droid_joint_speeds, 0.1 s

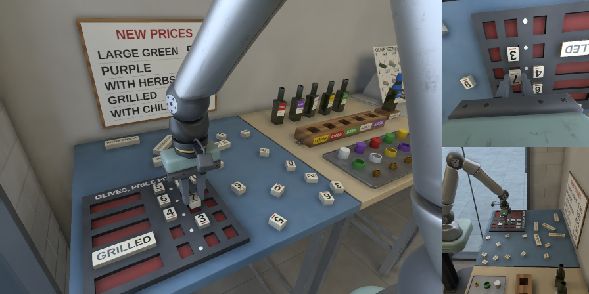R joints -16 19 2 123 -1 39 19, 432 121 51, 0 0 -100, 1 100 0, 23. Torso joints 475. Base. Camera 53 264 413, 76 -42 -50, -47 -88 2

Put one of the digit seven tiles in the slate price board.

[0.00, 0.00, 0.00, 0.00, 0.00, 0.00, 0.00, 0.88, 0.000, 0.000, 0.000, 0.00]
